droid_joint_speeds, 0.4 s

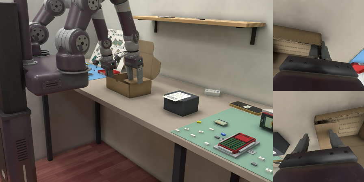R joints -13 24 26 103 -6 19 19, 446 -110 947, 14 0 -99, 2 100 0, 68. L joints -13 37 18 108 -7 9 17, 440 109 894, 14 -1 -99, 4 100 0, 13. Torso joints 750. Base. Camera -415 -1129 1306, 62 72 -30, 76 -64 2

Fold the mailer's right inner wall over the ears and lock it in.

[-0.03, 0.18, 0.11, -0.09, -0.11, -0.21, 0.14, 0.50, 0.00, 0.00, 0.00, 0.00, 0.00, 0.00, 0.00, 0.90, 0.000, 0.000, 0.000, 0.000]
